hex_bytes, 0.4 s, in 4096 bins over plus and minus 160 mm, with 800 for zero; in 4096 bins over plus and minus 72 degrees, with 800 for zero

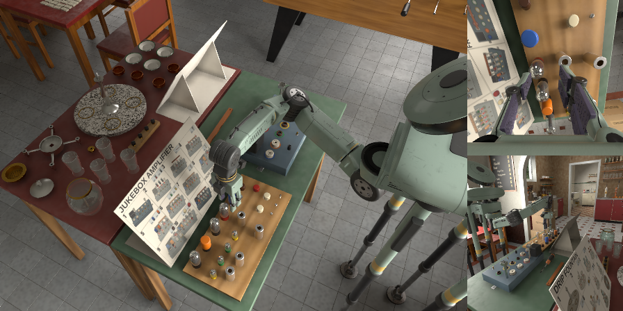R -36 1057 624, 1 100 0, 78 -1 -62, 46. Base. Camera 1189, -1 79 61, 100 2 0

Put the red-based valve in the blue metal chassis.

7D87508B87F480170B9E6800800800
